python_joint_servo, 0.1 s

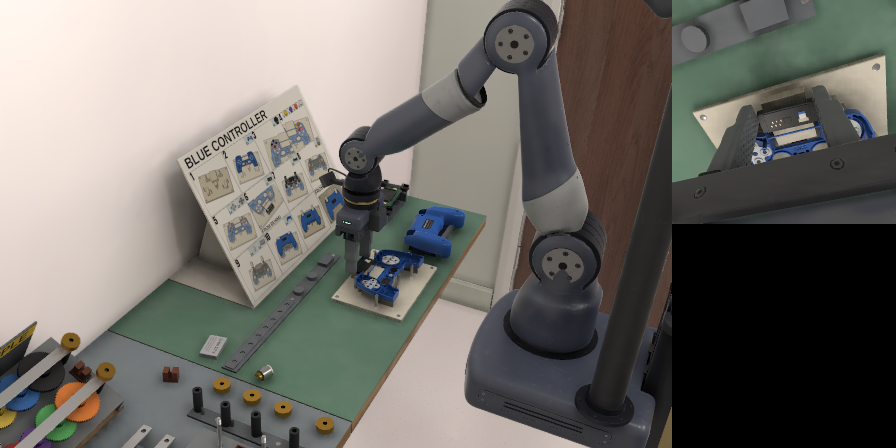R joints -4 26 104 0 50 4, 425 27 41, -1 0 -100, -1 -100 0, 51. Torso joints 459. Base. Camera -60 1180 858, 36 -78 -51, -90 -44 4
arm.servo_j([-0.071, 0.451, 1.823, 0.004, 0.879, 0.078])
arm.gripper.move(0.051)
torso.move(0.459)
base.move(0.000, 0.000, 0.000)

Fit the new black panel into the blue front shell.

arm.servo_j([-0.072, 0.453, 1.843, 0.004, 0.856, 0.078])
arm.gripper.move(0.045)
